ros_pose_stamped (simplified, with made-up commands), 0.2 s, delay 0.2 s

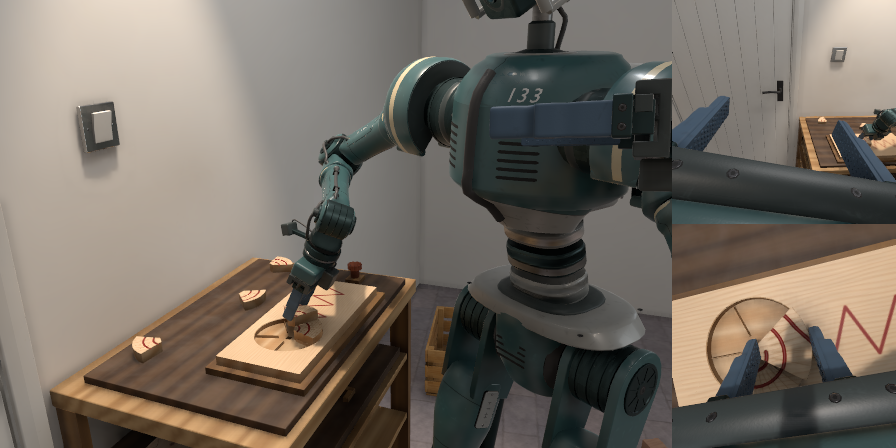R 284 -335 86, 26 -35 -90, -81 -59 0, 52. L 388 306 519, 55 -84 -7, -83 -52 -21, 110. Base. Camera 728 614 591, -47 -83 -31, -86 50 -3
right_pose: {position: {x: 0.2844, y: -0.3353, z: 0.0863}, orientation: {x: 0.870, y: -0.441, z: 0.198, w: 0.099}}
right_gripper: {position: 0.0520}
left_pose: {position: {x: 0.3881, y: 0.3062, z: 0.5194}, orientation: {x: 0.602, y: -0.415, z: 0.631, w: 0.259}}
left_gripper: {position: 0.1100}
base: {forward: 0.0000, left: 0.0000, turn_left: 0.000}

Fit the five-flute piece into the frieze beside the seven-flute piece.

right_pose: {position: {x: 0.2844, y: -0.3352, z: 0.0768}, orientation: {x: 0.870, y: -0.441, z: 0.197, w: 0.099}}
right_gripper: {position: 0.0370}
left_pose: {position: {x: 0.3882, y: 0.3060, z: 0.5195}, orientation: {x: 0.602, y: -0.415, z: 0.631, w: 0.259}}
